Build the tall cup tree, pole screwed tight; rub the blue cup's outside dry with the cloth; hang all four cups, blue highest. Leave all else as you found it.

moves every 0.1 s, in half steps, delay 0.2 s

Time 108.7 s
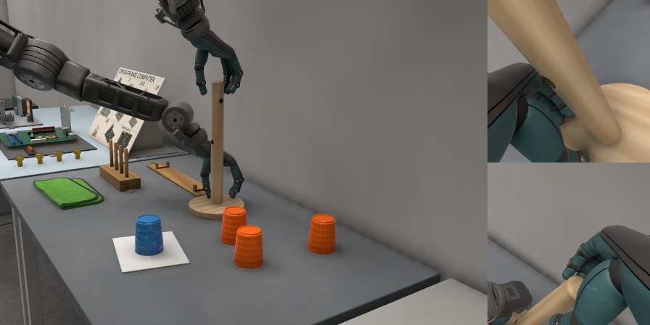C516 R483538548500600499570501571044t515517624i521577626m504576626r487577622e467479439 L487607558503599490401502489043t517482624i521424626m504425625r487424622e376528562

R500498496502418500500
R498506498500420500500 Lt500503501m499488504
R496504498500422500500
R494504498498422500500e497544528
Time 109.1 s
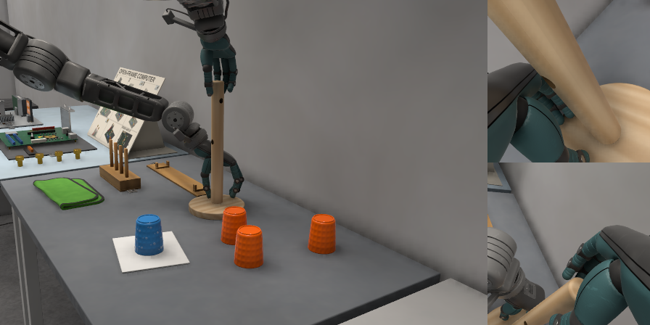C516 R484538548500600500518501598044t515517624i521577626m504576626r487577622e468483435 L487607559502599490401501489042t517482624i521424626m504425625r487424622e376529563

R494504498498418500500e490566544 Lt499503500
R494506496498406500500
R494508494498402500500
R494504496500406500500 Lt498503501
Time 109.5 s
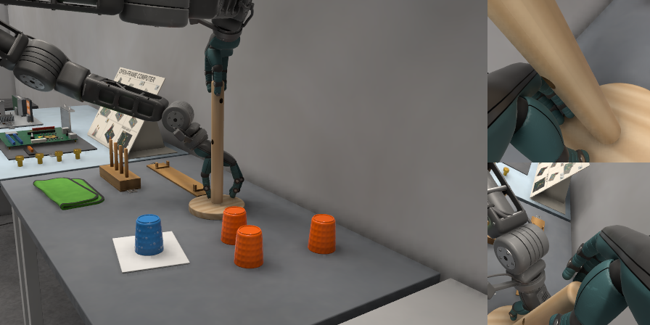C516 R483538548500600499460501592044t515517624i521577626m504576626r487577622e466493443 L487607558502599490401501489042t517482624i521424626m504425625r487424622e376529563

R492504498500426500500 Lt498502501
R494504496500458500500
Lm500488505
hold
